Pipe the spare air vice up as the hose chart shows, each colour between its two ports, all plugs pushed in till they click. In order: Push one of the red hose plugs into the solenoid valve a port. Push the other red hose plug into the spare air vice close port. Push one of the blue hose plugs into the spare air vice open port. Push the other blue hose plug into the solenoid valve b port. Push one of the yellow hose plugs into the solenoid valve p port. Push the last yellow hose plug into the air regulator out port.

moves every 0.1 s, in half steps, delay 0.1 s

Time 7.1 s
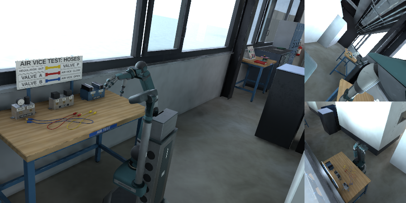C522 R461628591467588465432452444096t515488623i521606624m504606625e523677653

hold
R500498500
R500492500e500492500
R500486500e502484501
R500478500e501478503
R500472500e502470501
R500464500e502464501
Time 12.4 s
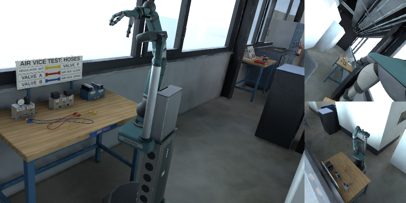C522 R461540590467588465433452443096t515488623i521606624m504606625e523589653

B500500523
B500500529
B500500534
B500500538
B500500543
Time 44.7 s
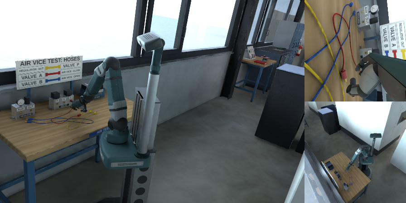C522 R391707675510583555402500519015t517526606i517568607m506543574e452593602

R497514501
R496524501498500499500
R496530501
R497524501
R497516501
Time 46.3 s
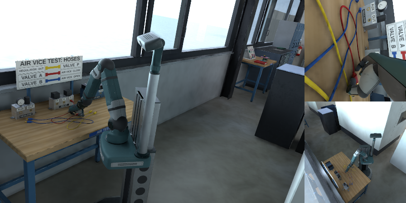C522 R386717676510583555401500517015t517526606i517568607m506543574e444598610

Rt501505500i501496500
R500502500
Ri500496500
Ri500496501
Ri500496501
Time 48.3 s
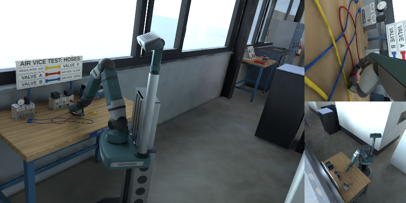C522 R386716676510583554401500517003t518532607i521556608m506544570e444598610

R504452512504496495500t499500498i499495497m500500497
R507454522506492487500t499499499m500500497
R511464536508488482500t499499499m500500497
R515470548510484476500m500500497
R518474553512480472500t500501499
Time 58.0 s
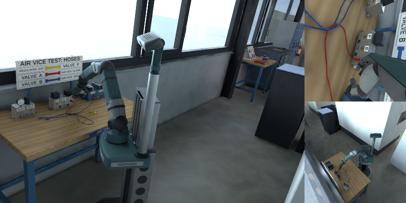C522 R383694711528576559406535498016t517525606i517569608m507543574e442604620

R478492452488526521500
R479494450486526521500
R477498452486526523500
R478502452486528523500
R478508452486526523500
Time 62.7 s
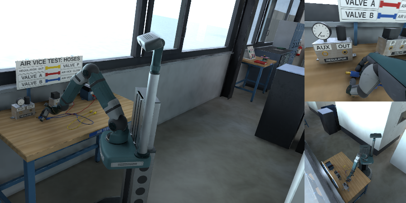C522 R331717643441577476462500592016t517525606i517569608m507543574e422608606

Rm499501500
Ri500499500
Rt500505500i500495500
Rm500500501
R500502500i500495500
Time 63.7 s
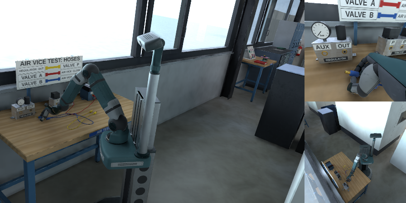C522 R331717643441577476462500593007t517531606i518561608m506544574e422608606

Rt500500499i500498499
Rt501503498i501494498m500500498
Rt501506497i502491496m500500497
Rt501508497i502491496m500500497
Rt500505498i500494498m500500497
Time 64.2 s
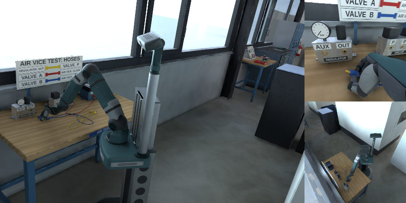C522 R331718643441577476462500592004t518533605i519559607m506544572e422609606

Ri500495498m500500497
Rt500502499i500497499m500500497
Rm500500497
Rm500500497
R500500500m500500497
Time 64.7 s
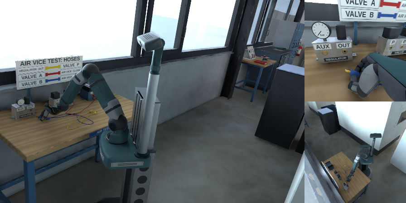C522 R331718643441577476462500592003t518534606i518559607m506544568e422608606

R500492500m500500497
R502480501m500501498
R504464506500502500500
R512454515498504499500
R529456533496510499500
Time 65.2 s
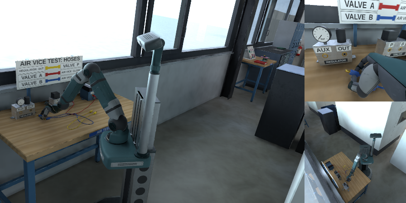C522 R332713643441577476462500593003t518534606i518559608m506544564e425606605

R547464552496516499500
R559472569494520498500
R566476578494522498500i501495498m500500499
R569478581494524498500
R571478584494524498500t500504498i501494497
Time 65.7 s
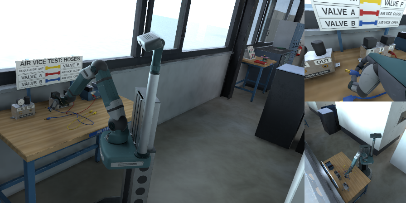C522 R344704658438577482477505597003t518534606i518559608m506545563e435600606

R571480582494524498500
R571480582494524498500t500505498i501493497
R571480584494524498500t500506497i502492496
R571478584494526500500t500507497i502491496
R572478584494526500500
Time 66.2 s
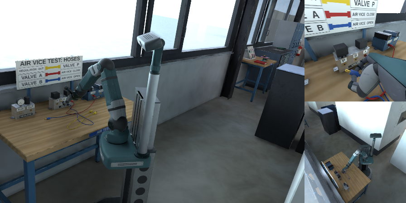C522 R363698680436576491500511599003t518534606i518558608m506545563e444597609

R572480584494524498500t500509496i501491495
R571486584494524498500
R570492586494524500500
R569500587494524500500
R567506587494522500500
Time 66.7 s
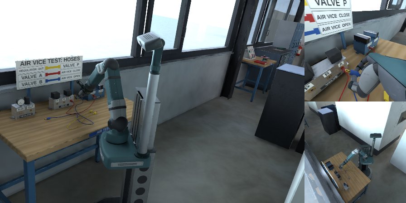C522 R381694703435576501522518596002t518534606i518558608m506545563e450598614

R567510589496522501500
R567512589496522501500
R567512589496520501500
R567512587496520501500
R567510587493520502500
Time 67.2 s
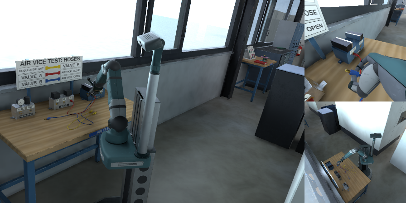C522 R398696727436576510541523588002t518534606i518558608m506545563e452604627

R567510589493520502500
R567512589496518501500
R565512586497518501500
R560514582497516503500
R548518574497514503500
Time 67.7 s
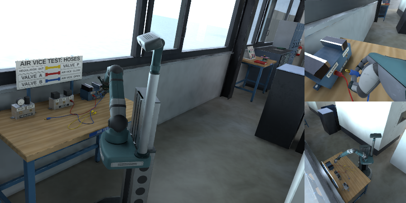C522 R415700751437576517555529578002t518534606i518558608m506545563e455615641

R527526558497508501500
R505532542
R495530526
R493522514t500507497i501492496
Rt500506498i501493497
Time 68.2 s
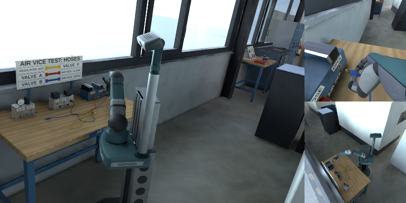C522 R420707765438576519560531574002t518534606i518558608m506545563e456628651

R497502501t500503499i501495498
hold
hold
hold
hold
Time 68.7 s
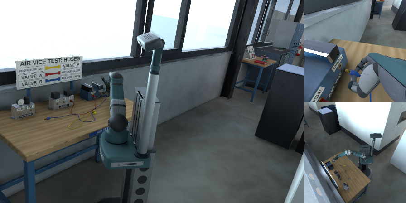C522 R419708766437576519560531574003t518533606i518558608m506545563e455629652

hold
R503502499504498499500
R503506499511496498500
R505514498518492496500
R507520498525488494500
R509522499530488493500
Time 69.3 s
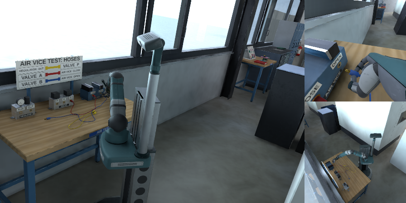C522 R420710766438575524557522579003t518533606i518558608m506545563e456628651

R508524496530488491500t500505498i501494497
R506524496523492493500t500504498i501495497
R505522498516496497500
R503516499509498499500
R500510500
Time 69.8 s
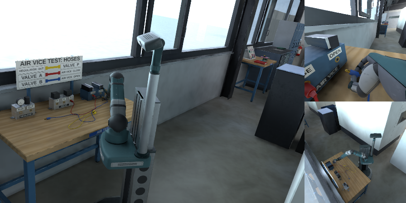C522 R422716765440572535551501586003t518533606i518558608m506545563e456628652

hold
hold
R500500500
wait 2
Rt500502499i501497499
Rt500501500i500499500
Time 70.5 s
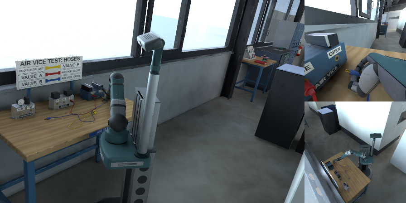C522 R422717766440572535551501586003t518533606i518558608m506545563e456629652

Rt500498500i500502500
Rt500496500i500504500
Rt499493500i499507499m500500502
Ri499507499m500499506
Rt499498500i499504500
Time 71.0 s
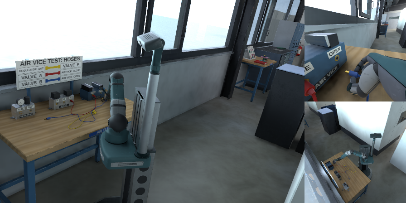C522 R422717766440572535551501586012t518528607i518564608m506544564e456629652

Rm500500506
Rm500500506
Rm500500505
hold
hold
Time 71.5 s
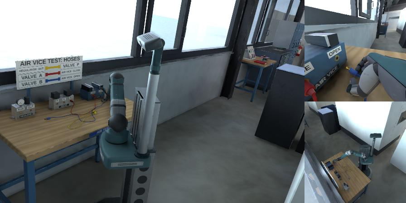C522 R422717766440572535551501586013t517527606i517567608m506543573e456629652

Rm500500501
hold
hold
hold
R498500506t501505500i501495500
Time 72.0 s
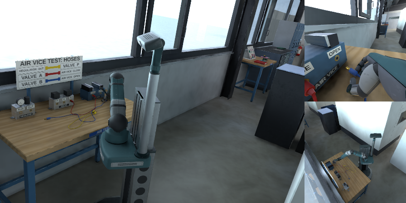C522 R422717766440572535551501586013t517527606i517567608m506543574e456629652

R496500511
Rt500504500i500495500
Rt500502500i500495500
Ri501495500
Rt500497500i501495500
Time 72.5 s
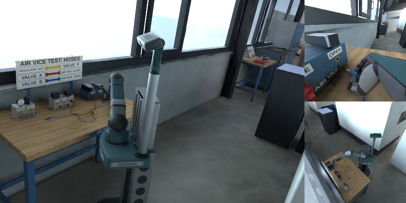C522 R422717767440572535551501586006t518532607i518561608m506543574e456630653

Rt500501498i500497498
Rt500506497i500495496m500500497
Rt501510495i501494495
Rt501508496m500500497
Rt501508497i502491496m500500497
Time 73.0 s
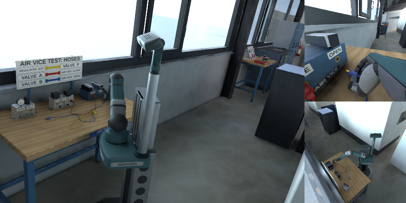C522 R422717767440572535551501586003t518533605i518558607m506544571e456630653

Rm500500497
Rm500500497
Rt500508497i501490495m500500497
hold
Rm500500497
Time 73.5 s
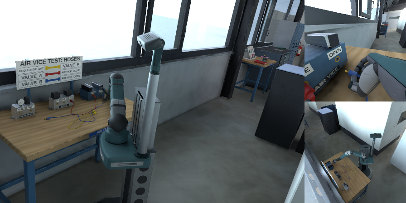C522 R422717767440572535551501586002t518534605i518558608m506544567e456630653

hold
R500494500t501509496i502489494m500500497
R499488502
R499480502496502501500
R501476503489504502500m500501499
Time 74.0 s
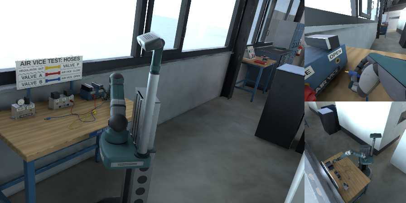C522 R422716767440572535551501586002t517534606i518558608m506544564e456629652

R501478503480506504500
R501482503475508504500
R501488503480508504500
R502494501486506504500
hold
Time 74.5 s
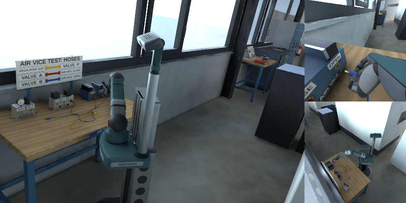C522 R422711767439575526556518581003t517534606i518558608m506545563e456628652

hold
hold
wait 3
R497494503497500501500
R491490507495502502500
R485488512493502502500
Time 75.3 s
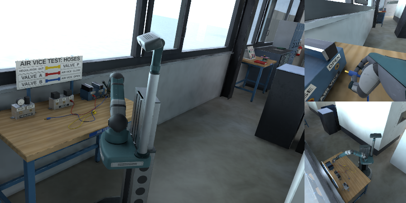C522 R422711768439575525557520580003t517534606i518558608m506545563e456629652

R483488513493502502500
R488490511497502503500
R492494506
R492498504497500501500
R492500506
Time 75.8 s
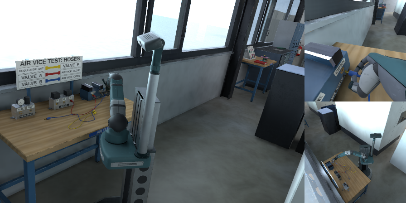C522 R418708770438575523558524578003t517534606i518558608m506545563e455632653

R492500506
R494498506
R494498504
R495500502
hold
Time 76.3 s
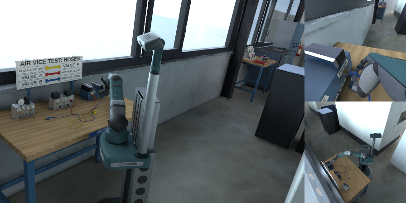C522 R416708772437575522557525578003t517534606i518558608m506545563e454634655

hold
R497500501t502511495i503487493
R495500502499502502500t503518490i504481487m500500501
R493500502t503522486i504477483
R489498501i502476482
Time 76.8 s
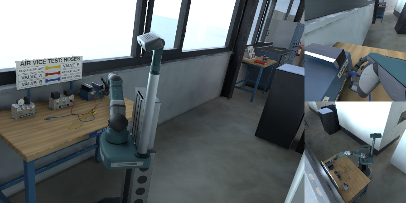C522 R416708772437575522558526577003t517534606i522559609m506545563e454635655

R489500502500500500500t505523486m500500499
R486500504
R484498505500500500500
R485498506498500499500
R483498507
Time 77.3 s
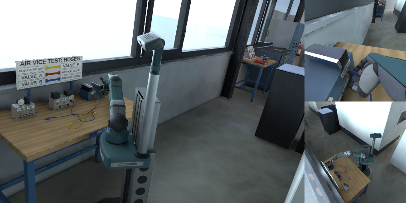C522 R414708773436574522558527577002t516535605i518559609m506545563e453636655

R480498508500498500500
R478498509
R478498509
hold
R484498505
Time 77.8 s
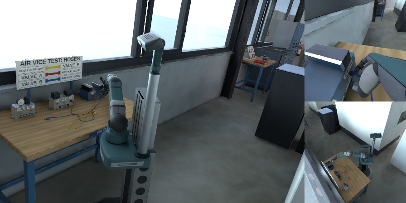C522 R413708774436574521558529576002t516535605i518559609m506545563e452639656

hold
R484498505500498500500
hold
hold
R491500501
R498500499500500500500
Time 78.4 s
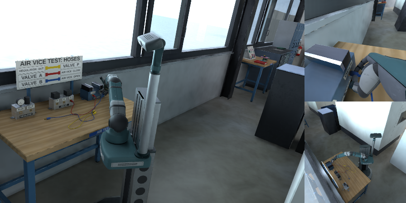C522 R413708774436574521558529576002t516536605i518559609m506545563e452639656

R501500498
R501500496
R501500496
hold
R501498496
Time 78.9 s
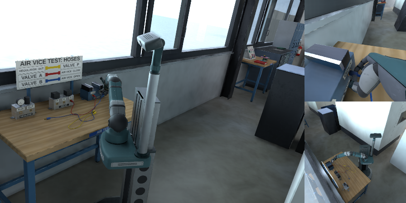C522 R413708773436574521558529576002t517536606i518559609m506545563e453638656

R501498498500500500500
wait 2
Rt502517490i504481487
R501498498t500506497i501493497
Rt500499500i500501500
R500498500t500497500i500503500
R500496500t500495500i500505499
R502490501t499489500i499511498m500499505
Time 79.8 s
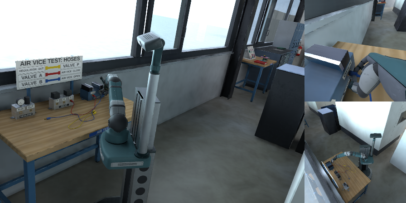C522 R414708773436574521559529576004t517534606i518561610m506545563e453638656

R507476498i499509499m500499506
R510466495t500496500i499504499m500500506
R505462480501498498500m500500506
R494466462501496498500m500500505
R477474439501490496500m500499504
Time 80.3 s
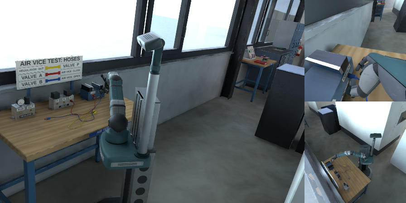C522 R415701772437574521559529576018t517524606i517570608m506544570e454633654

R464482420502486494500m500500502
R457488411504482495500
R455490408504482495500t500500501
R454490406502482494500
R452490405502480494500
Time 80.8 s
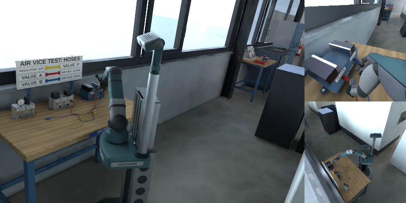C522 R406696751437576516549523584017t517525606i517569608m506544574e452615640

R450492405504478495500
R450492406504478495500
R450490406502478494500
R450490406502478494500
R450494406504478495500
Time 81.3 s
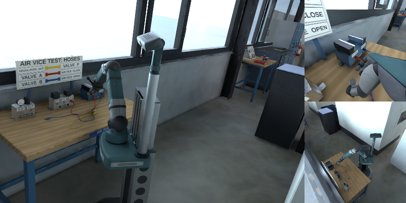C522 R394694725439579507533518593017t517525607i517569608m506544574e451603625

R450500406504476495500
R448506406504476495500
R447512408504476495500
R447518408504476495500
R447522408505474498500
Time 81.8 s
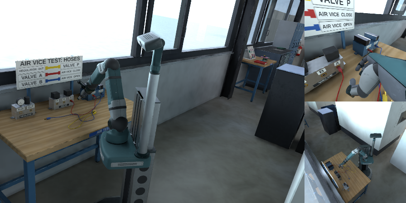C522 R382695699443582498513512598017t517525607i517569608m506544574e450597613

R446522405505474498500
R447520408505474498500
R447520408506472496500
R447522408506472496500
R446522405505472498500
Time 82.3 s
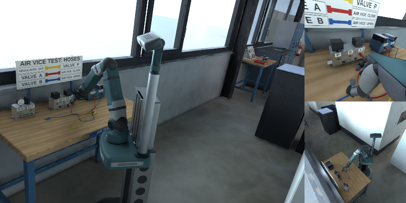C522 R369701675447584489489506599017t517525607i517569608m506544574e447595606

R448522406505472498500
R451520409505474498500
R453518416504476499500
R465514437504482499500
R476508458503488499500
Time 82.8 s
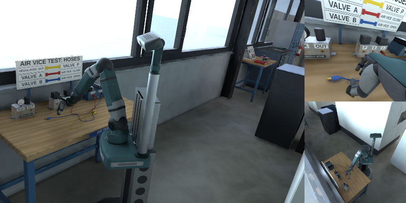C522 R357706651453586481464501593017t517525607i517569608m506544574e442596602

R487504476500494500500
hold
hold
hold
R494502500
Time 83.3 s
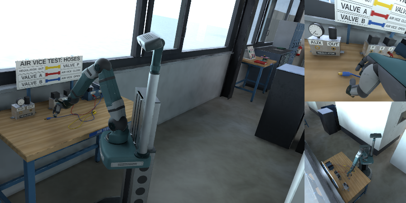C522 R354708645455587479459500591017t517525607i517569608m506544574e440596601

R485508501500498500500
R474516502
R468522502500496500500
R470526500
R475526498501498503500
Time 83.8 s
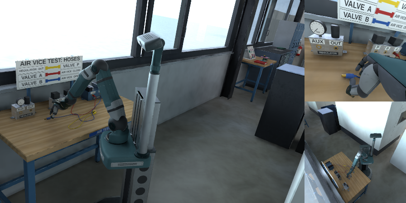C522 R348712645455587478457501590017t517525607i517569608m506544574e435599603

R485520499
R496516501500500500500
R500516500
R500518500
R500512500
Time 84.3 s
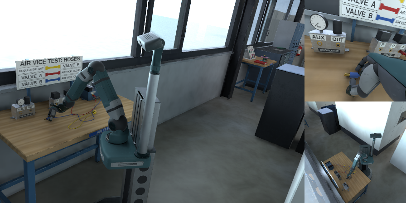C522 R345717645455587478456500590017t517525607i517569608m506544574e430603605

hold
hold
R500500500t500505500i501495500
hold
Ri500495500
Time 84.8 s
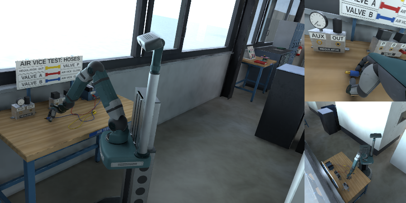C522 R345718645455587478456500590014t518527607i517567608m506544574e429603605

Ri500495500
Rt500501500i500495500
R500498500t500502500i501495500
Rt500503500i500499500
Rt500504500i500501500
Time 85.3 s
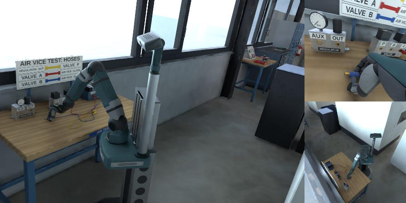C522 R345717645455587478456500590006t518531607i518560608m506544574e430603605

R500500500t500501499i500498499
Rt500503497i501493497m500500498
Rt501506496i502490495m500500497
Rt501507496m500500497
Rt501509497i502491497m500500497
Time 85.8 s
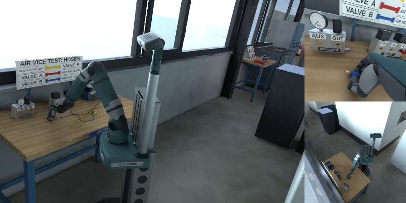C522 R345718645455587478456500590003t518533606i519558607m506544571e430603605

Ri501492497m500500497
Rt500508496m500500497
Rt500509495m500500497
hold
R500498500m500500497
